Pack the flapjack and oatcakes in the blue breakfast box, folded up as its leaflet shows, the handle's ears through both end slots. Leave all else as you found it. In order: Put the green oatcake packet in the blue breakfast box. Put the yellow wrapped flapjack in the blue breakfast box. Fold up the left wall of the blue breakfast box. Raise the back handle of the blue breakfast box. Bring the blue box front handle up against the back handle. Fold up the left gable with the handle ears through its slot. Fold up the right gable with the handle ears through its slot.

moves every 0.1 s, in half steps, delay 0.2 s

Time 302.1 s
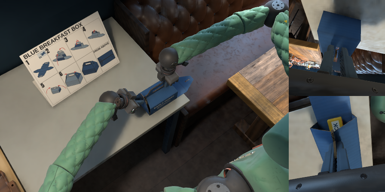C560 R531821449500600500558500418004e648749495 L502819428558571541442500582014e427761289

hold
hold
L513498510
R502504500 L522496518
L524498518
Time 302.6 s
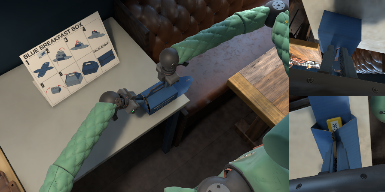C560 R532821449500600500558500418004e648749495 L503819428558571541442500582014e427761289

L518502513
L519502509
L517502509
L513500506
Le499496516
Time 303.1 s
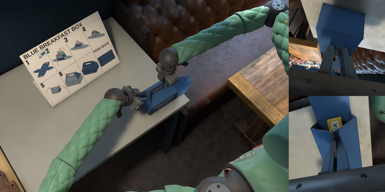C560 R532821449500600500558500418004e648749495 L507820432558571541442500582014e427761294

hold
hold
L504470501
R502502498 L508444503
R504500499 L522434514
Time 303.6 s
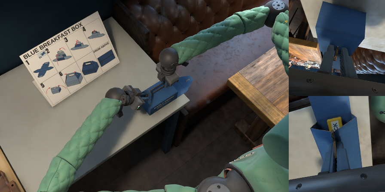C560 R532821449500600500558500418004e648749495 L508820433558571541442500582014e427760296

L537446522
R504498501 L541480525
L539514524e500502551
R502496498 L535534522
L531534519
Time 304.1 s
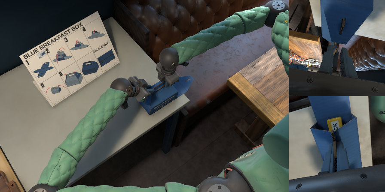C560 R532821449500600500558500418004e648749495 L515809438558571541442500582014e427757302

L520520511
L510506502
hold
R502496498500500500512 L502498498500500502486
hold
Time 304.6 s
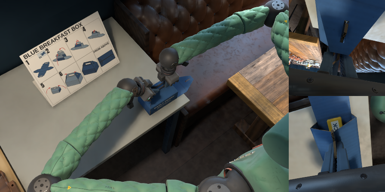C560 R532821449500600500558500418004e648749495 L520815441558571541442500582014e427759309

R502498500
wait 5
R504496499
hold
hold
hold
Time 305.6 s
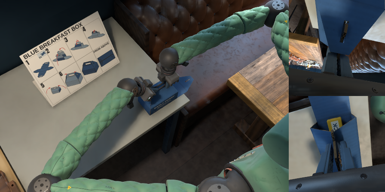C560 R532821449500600500558500418016e648749495 L520815441557571541442500582003e427759310

R533494521490500515500
R564490543479500529500
R586496558474500536500
R586508556474500536500e670560490
R584524558474502536500
R582534557476500537500
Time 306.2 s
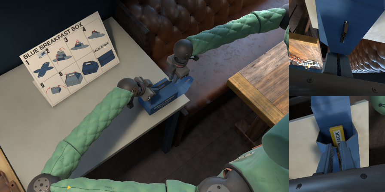C560 R542820457484598488558500419016e673756496 L520815441557571541442500582003e427759310

R586542560476500537500
R588548560474500536500e638562447
R580562555475500532500
R567582547479500529500
R535592524487500518500
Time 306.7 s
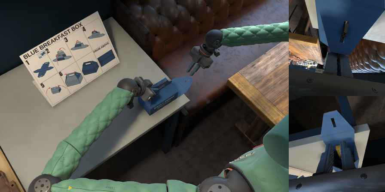C560 R567831474451580465558500418016e722775483 L520815441557571541442500582003e427758309

R506590503494502509500e495548491
R475554480
R462514470
R468462473
R480430483
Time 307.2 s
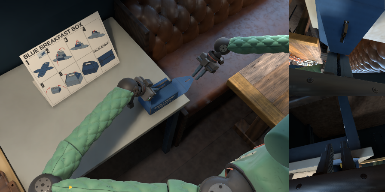C560 R572850478441570459557500418016e726785479 L520815441558571541442500582003e427759309

R484416487e484472514
R478422482e477472517
R471428479
R464436474
R457446467
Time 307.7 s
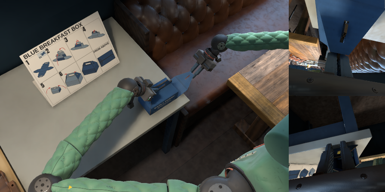C560 R565835473442570460557500418016e722780482 L520815441557571541442500582003e427758309

R451454464
R447462461e440492523
R449470462e442492521
R449478462e440500519
R453484464e439502517
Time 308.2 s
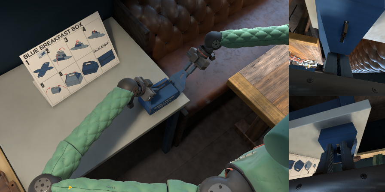C560 R553822464442571460557500418016e711776487 L520815441558571541442500582003e427758309

R459490467
R468496475
R478500482
R486502486
R490502488
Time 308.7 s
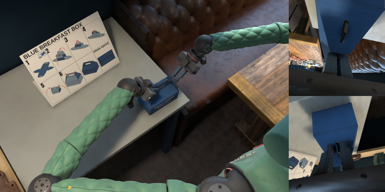C560 R541819456442571460557500418016e699775491 L520815441558571541442500582003e427758310

R490502488
R491500493
hold
R499500496
hold
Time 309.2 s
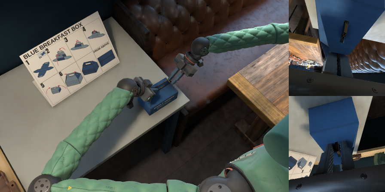C560 R538820454442571460557500418016e695776492 L519815441557571541442500582003e427758309

L508496501500500500513
hold
L506498501
L502498498
R504498499 L501494496
R515484506 L489480490
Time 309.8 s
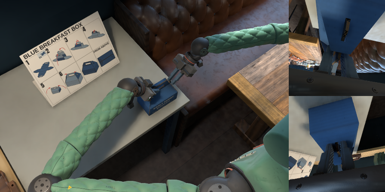C560 R537820453442570460557500418016e694776492 L520815441557571541442500582016e427758310

R528466517500500500526 L477466480500500500526
R542446527e533476495 L464448470
R551434534500500500540 L455436465500500500540
R555430537500500500540 L449432462500500500537
R553436537500500500539 L451434464500502500526e500484451
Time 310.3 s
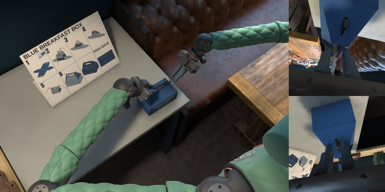C560 R542814457442570459557500418019e700773491 L515809437558571541442500582033e427757302

R540450529 L464450472
R526468516 L478468484500500500500
R513488508 L491486493
R506494503
hold
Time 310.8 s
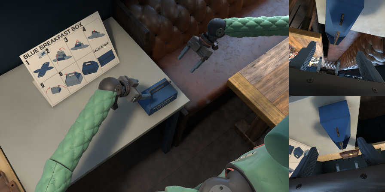C560 R554800464442571460557500418080e712767488 L504795429558571541442500582080e427753289

hold
hold
hold
hold
hold
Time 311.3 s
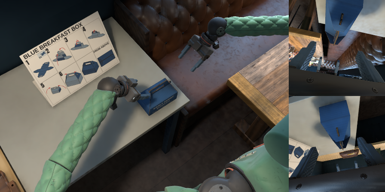C560 R554800465442571460557500418080e712767488 L503795429558571541442500582080e427753288

hold
hold
hold
hold
hold
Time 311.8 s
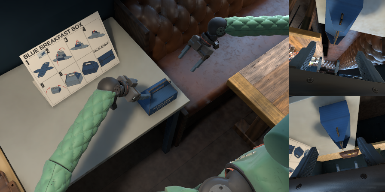C560 R554800465442571460557500418080e712767488 L503795429558571541442500582080e427753288

done
